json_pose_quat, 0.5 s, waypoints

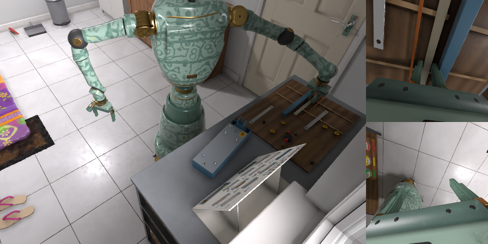R 103 -523 682, 0 0 -100, -56 -83 0, 110. L 364 685 828, 0 0 -100, -89 -46 0, 23. Base. Camera 1238 -353 1798, -65 19 -73, 24 97 3
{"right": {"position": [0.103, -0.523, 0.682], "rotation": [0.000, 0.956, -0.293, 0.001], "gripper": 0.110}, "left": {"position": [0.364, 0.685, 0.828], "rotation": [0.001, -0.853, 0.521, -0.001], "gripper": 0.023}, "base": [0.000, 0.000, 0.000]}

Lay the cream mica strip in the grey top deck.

{"right": {"position": [0.102, -0.523, 0.682]}, "left": {"position": [0.364, 0.684, 0.837], "gripper": 0.000}}
